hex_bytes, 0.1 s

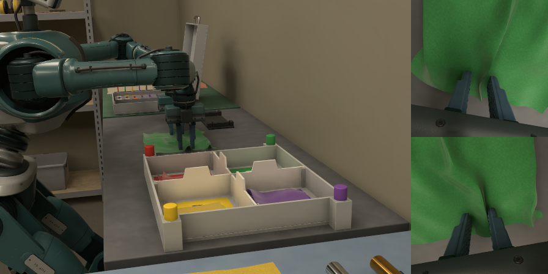R -70 387 1398, 0 100 1, 98 0 20, 25. L -109 388 1579, 0 100 0, -98 0 -20, 24. Base. Camera 401, -1 25 97, 100 4 0

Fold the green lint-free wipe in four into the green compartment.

7FF80280D800800800D25800800800800800800D35800800800
